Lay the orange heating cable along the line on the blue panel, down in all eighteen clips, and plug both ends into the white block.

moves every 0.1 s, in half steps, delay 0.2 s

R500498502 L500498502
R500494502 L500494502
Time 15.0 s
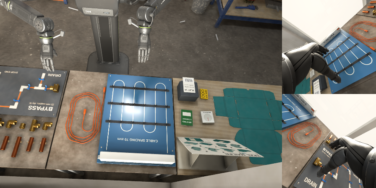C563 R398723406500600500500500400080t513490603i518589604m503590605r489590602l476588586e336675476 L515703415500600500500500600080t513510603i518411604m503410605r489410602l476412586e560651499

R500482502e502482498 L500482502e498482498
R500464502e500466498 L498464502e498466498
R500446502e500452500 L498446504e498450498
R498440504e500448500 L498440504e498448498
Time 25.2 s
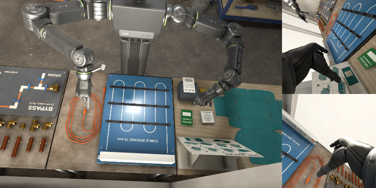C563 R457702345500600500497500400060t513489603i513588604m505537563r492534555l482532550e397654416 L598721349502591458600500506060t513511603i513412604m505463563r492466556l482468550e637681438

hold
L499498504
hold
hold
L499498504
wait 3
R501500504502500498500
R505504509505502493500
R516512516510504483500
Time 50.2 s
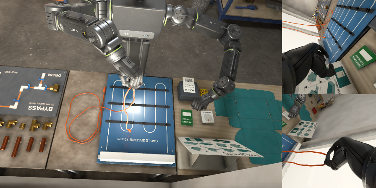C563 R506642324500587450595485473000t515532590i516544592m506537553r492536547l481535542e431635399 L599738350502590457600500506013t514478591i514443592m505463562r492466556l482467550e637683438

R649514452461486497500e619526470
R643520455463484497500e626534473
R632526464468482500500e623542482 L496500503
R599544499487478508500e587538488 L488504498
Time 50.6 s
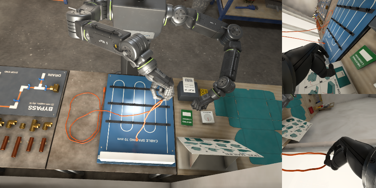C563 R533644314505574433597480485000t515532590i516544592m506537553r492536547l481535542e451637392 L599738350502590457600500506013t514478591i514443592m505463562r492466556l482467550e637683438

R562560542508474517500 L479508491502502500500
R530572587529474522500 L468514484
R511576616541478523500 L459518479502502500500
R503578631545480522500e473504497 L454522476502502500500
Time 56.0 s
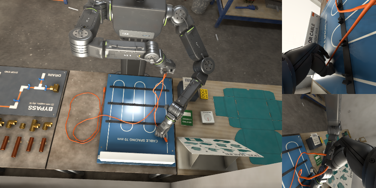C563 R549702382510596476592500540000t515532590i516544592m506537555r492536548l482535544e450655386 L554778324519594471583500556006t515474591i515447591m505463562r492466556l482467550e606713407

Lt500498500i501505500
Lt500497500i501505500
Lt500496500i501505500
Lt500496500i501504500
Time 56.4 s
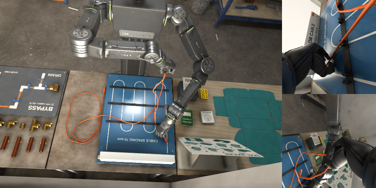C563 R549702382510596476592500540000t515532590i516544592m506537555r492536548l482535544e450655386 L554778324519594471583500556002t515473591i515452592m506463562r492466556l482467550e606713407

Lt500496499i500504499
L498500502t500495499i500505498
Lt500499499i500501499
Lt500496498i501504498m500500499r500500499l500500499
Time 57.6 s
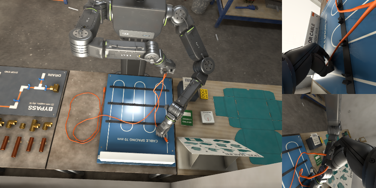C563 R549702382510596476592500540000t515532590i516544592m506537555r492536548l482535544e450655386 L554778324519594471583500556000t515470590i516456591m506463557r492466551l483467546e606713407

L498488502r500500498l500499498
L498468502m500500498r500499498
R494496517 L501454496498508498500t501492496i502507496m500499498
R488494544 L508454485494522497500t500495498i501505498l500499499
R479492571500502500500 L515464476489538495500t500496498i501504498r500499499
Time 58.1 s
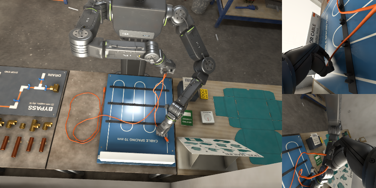C563 R549702382510596476592500540000t515532590i516544592m506537555r492536548l482535544e450655386 L554776324519594471583500555000t515470591i516456591m506463554r492466549l482466544e606713407

R472492591e480464513 L522472467487550494500m500500501
R462508590505504493500e463476513 L525476462485558494500t500494497i501505497
R448534582511502478500t500505497i501493496m500500499 L525476458483560496500t500493497i501506497
R440564566518500465500t500506497r500500499l500500499 L521478463484556498500t500492496i501507496m500500499r499499500
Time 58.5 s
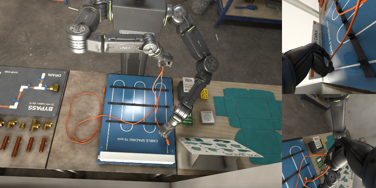C563 R546701394510596475592500539000t515532590i516544592m506537555r492536548l482535544e448651387 L557770319514591462594500535000t515470591i516456592m506462553r492465548l482465543e608708405

R439588559520500457500t501507497i502492495 L514480468486548498500r499499499
R452606561518504467500t501508496i502491494m500500499 L509484479490536499500t501491495i501508495
R474616566509512491500t501509495 L505490489494520499500
R499618567502520518500 Lt500492496i501507496
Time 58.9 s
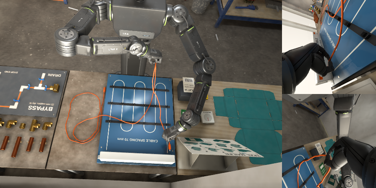C563 R537712406530594484590478536000t515531591i516543593m506537554r492536548l481535543e434659388 L561766312502588452600500503000t515470591i516456592m506462553r491464547l482465543e604708401

R518616562495528537500 L504498501498502500500t500495498i501505498
R528612557493530541500 Li501504498m500500501
R535610550495530535500 Lr500500501
R544606545497528523500 L498498502t500495498i500504498l500500501
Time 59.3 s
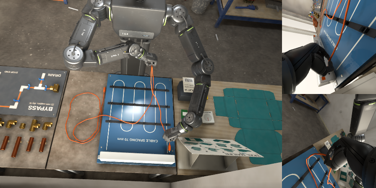C563 R536734417518597483596487525000t515531590i516543593m506537553r492536547l481535543e436684387 L561766311498587450600500497000t515470591i517456592m506462553r491464547l482465543e602708400

R558598539500524512500 Lm500500501
R571586533501520504500
R582576523502516500500e573596551
R585564517502514500500e559604565
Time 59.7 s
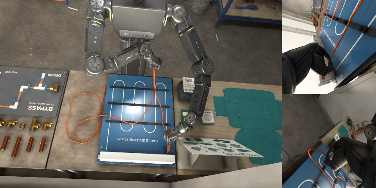C563 R544752424501598481600500508000t515532590i516543593m506537553r492536547l481535543e456701388 L561766311498587450600500497000t515470591i516456592m506462554r491464548l481465544e601708400

R582554511502512500500e550602574
R570542509502510500500e542584571
R557530505e534564562
R539518503500504498500e522542543
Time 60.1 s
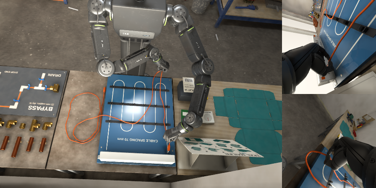C563 R559763427499598483600501500000t515532590i516543593m506537553r492536547l481535543e468718398 L562766311498587450600500497000t515470591i516456592m506462554r491464548l481465544e601708400

Re511522523
Rt500508496
Rt500505498i501494496
Rt500504498i501495497
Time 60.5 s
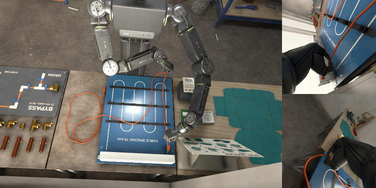C563 R565767427499599483600501497000t515531590i516543593m506537553r492536547l481535543e473727407 L561766311498587450600500497000t515470591i516456592m506462554r491464548l481465544e601708400

Rm500500501l501500501
Rr500500501
hold
hold
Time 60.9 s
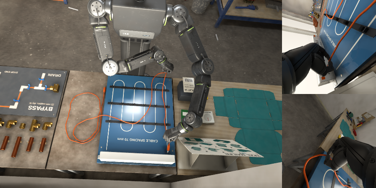C563 R565767427499599483600500497000t515531591i516543593m506537553r492536548l482535543e473727407 L561766311498587450600500497000t515470591i516456592m506462554r491464548l481465544e601708400

R500504514m500500501e500516518 L496502503
R500510528e499532536 L494508503
R499518536e497544551 L494516503
R499524534e495544553 L495522505
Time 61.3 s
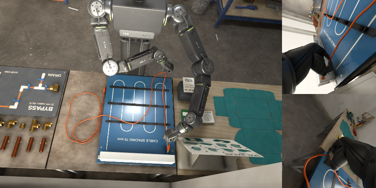C563 R566767428499599483600500497000t515531591i516543593m506537554r492536548l482535544e473728408 L561766311498587450600500497000t515470591i516456592m506462554r491464548l481465544e601708400

R499528522e492536545 L497528504
R500532512e491528538 L496532503
R499532504e490522530 L498532500
R496534503t500505497i501494496e490520528 L498530500
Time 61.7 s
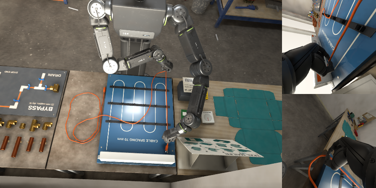C563 R566771433499599483600500497000t515531591i516543593m506537555r492536548l482535544e472735417 L561770312498587450600500497000t515470591i516456592m506462554r491464548l481465544e599710400

R498528502t500506497i501493495m500500499r500500499e491518525 L498526502i501505497
R499524504t501507497l500500499e493516525 L498524502
R500520502t501508496i501492495m500500498e495514523 L496518503i500504498
R502518502t501507497i500494496e497512523 L494514503
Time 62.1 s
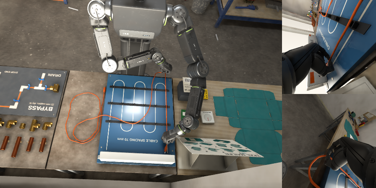C563 R566777433499599483600500497000t514532591i517542592m506537554r492536548l482535544e470739422 L561776311498587450600501497000t515470591i516456592m506462554r491464548l481465544e596712399

R506514501t502508496i501493495e503512524 L488508504
R510510501t502506497i501495497r499500499e509510521 L486504504
R508504501t502505498m500500501r499500500e508506515 L486504504t500494497i501505497
Rl500500501 Lt500493497i501506497
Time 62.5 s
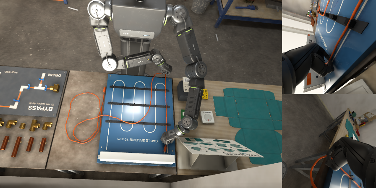C563 R567780433499599483600500497000t513532591i516542592m506537553r492536548l482535543e470741426 L560778311498586450600500497000t515470591i516456591m506462554r491464548l481465544e594713399

Ri501496497r500500501 Lm500500499r500500499l501500499
Rm500500501 Lt500492497i501507497
Lt501491496i502508496l500500499
hold
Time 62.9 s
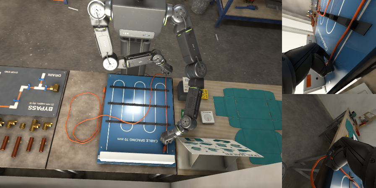C563 R568781433499599483600500497000t513532591i516542592m506537554r491536548l482535544e471742428 L559778311498587450600500497000t515470590i516457591m506462554r491464548l482465544e593713398

R500500502
Rt502501499i500500499m500500502r500500501l500500501 Lt500495498i501503498m500500501r500500501l500500501
Rt501495499i498509500m499500505r500499504l501499503 Lt499502500i499493500m500500504r501502503l501502504
Rt501490500i498514500m499499507r500498506l501498505 Lt499508501i498487500m500501505r500502507l501501504
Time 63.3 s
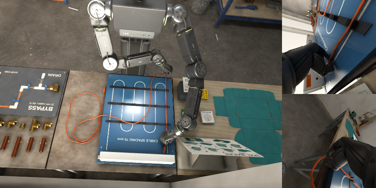C563 R568781433499599483600500497000t513532591i516542592m506537554r491536548l482535544e471742428 L559778311498587450600500497000t515470590i516457591m506462553r491464547l481465543e593713398

Rt500490501i498514500 Lt499509502i498486501m499501507l501502505
Rt500493500m500499503r500499504l500499503 Lt500510502i498487501m499501506
Rt500497500m500500502 Lt500508501i499491501r500500502
Rl500500501 Lt500507501i499494501m500500502l500500501
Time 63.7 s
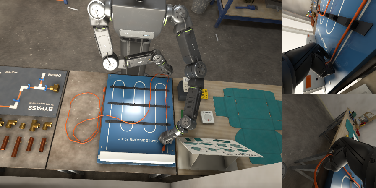C563 R568781433499599483600500497010t514523591i514555591m505536561r491534554l482533549e471742428 L558778311498587450600500497008t514475590i515445591m505463560r491466554l482467548e593713398

R496498501 Lt501503501i500497501r500500501l500500501
R490496497 L500498502t501496500i500504500m500500499
R481492496e483506508 L500492502t501491498i501508498m500500497r500500498l501499498
R483474496e486510516 L500472502t501490497i501510497
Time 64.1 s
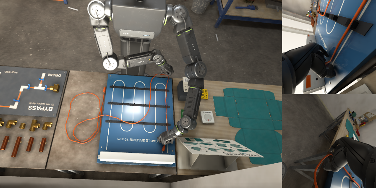C563 R568781433499599483600500497012t514522591i514558591m505536562r491534555l482533550e471742428 L559778311498587450600501497016t513480590i514440591m505464562r492466555l482468550e593713398

R488450498e495506511 L499448504t501494498i501505498m500500497
R480424488498500500500 L497420525502504500500t500505502i499497502m500500502r500500502l500500501
R467406476e486482457 L498406547506508499500i499495503m500500502r500500502e576454522
R446402459496500501500e468464424 L498404575510512499500
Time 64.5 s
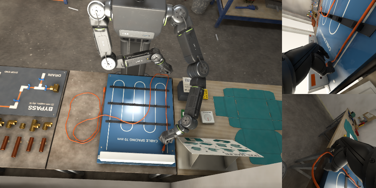C563 R565775432500599483600500497013t514522591i514558591m505536562r491534556l482533550e469743430 L559773312498587450600500497002t515471588i515448589m505464559r492466553l482467548e596712399

R430406445496500501500e452442393 L497412597514514500500m500500502l500500501
R416426432496500501500e430422380 L495430614518516500500
R408446428496500501500e412404383 L497450626520518499500
R403470422e396396399 L497472632522520497500
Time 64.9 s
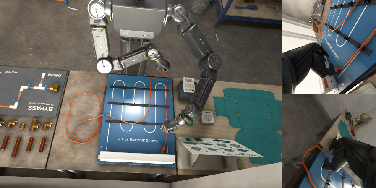C563 R556759425500598481600500497013t514522591i514558591m505536562r491534556l482533550e464738419 L559757324496589455600500491012t514478591i514443592m505464562r492466555l482467549e610704405

R401486420496500503500e386410432 L496488638522522497500
R398496419e380430465 L496496640522522497500
R398498419496500501500e380444492 L496500640522522495500
R398498419496502501500e383456512 L496500640522520495500
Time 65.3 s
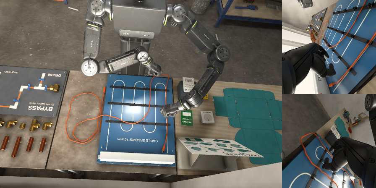C563 R539754411500598479600500498013t514522591i514558591m505536562r491534556l482533550e447722402 L558753347493594466598500479012t514478591i514443592m505464563r492466555l482467550e622698414

R398498419496500501500e390458523 L496498640522520495500
R399496421496500501500e398452526 L496488638522520495500
R403492422496500501500 L495478632521520493500
R412486431496502501500 L496474620519518493500
